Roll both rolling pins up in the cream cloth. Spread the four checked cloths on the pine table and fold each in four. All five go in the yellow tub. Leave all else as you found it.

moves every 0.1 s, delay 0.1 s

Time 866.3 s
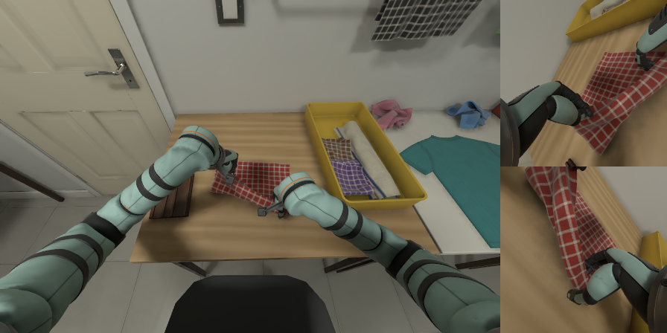C553 R520633306502597477495523597040t513514604i518567605m504567605e584613265 L483616327495599491455490411000t511455600i517464601m506451606e416604281 E500546

R502497499502501500500i500495500m500496500
Rt500508500i500496500m500498500
R500498500501500500500t500500501i500499500m500499500
Rt500504500i500497500m500498500
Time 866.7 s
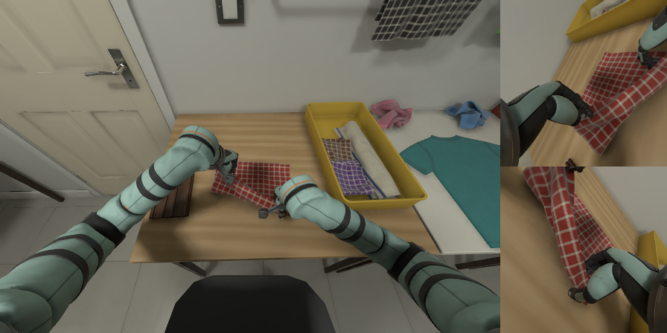C553 R520633306501598479496521598032t513517604i518562605m504563605e584613264 L483616327495599491455490411000t511455600i517464601m506451606e416604281 E500546

R500498499t500498500i500501500m500499500
hold
Ri500501500
Rt500501500i500499500
R500498500501500500500t500508499i500495500m500498500
R500498501502500500500t500504500i500496500m500496500
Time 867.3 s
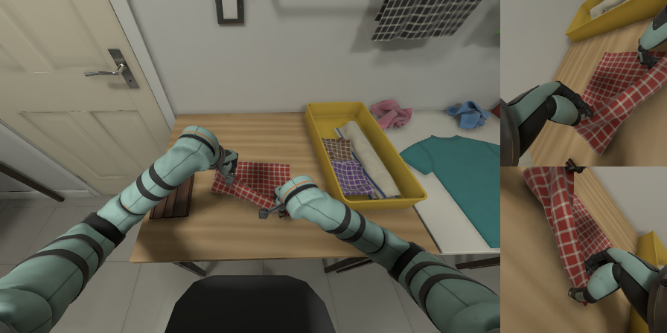C553 R520633306501598480496520598031t513517604i518561605m504561605e585613264 L483616327495599491455490411000t511455600i517465601m506451606e416604281 E500546

R500497501503500500500t500506499i500496500m500498500
R500497501503500500500t501514497i500491498m500495499
R500498501502500500500t500501500i500497500m500497500
R499498501502500500500t500500501i500497500m500496500
